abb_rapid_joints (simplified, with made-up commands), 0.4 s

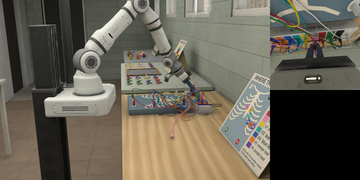R joints -33 42 110 -118 17 142, 614 296 895, 61 9 -79, -12 99 2, 10. Torso joints 542. Base. Camera 410 -1461 1312, -8 97 -23, 100 7 -3
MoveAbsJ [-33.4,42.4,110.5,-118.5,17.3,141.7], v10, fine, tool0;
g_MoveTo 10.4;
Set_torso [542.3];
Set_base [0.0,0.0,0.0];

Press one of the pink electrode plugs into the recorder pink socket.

MoveAbsJ [-33.1,44.5,109.8,-122.7,17.8,145.7], v50, fine, tool0;
g_MoveTo 0.0;
